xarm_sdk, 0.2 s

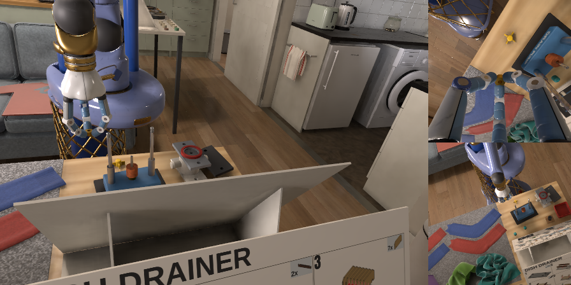R 364 -179 922, 0 1 -100, 97 -25 0, 12, tips 0 -14 146, 13 7 146, -12 7 146. Base. Camera 980 -381 1285, -61 61 -52, 65 75 12
arm.set_servo_cartesian([363.6, -178.9, 921.7, -180.0, -0.3, 75.5])
arm.set_gripper_position(73)
arm.move_thumb(0.0, -14.1, 146.0)
arm.move_index(12.7, 7.3, 146.0)
arm.move_middle(-11.9, 6.5, 146.1)
base.move(0.0, 0.0, 0.0)

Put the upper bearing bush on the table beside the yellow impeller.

arm.set_servo_cartesian([351.3, -184.1, 865.6, -179.9, -0.1, 75.4])
arm.set_gripper_position(0)
arm.move_thumb(0.0, -7.0, 142.7)
arm.move_index(2.9, 1.4, 140.4)
arm.move_middle(-1.6, 0.9, 140.4)
base.move(0.2, 0.1, 0.0)
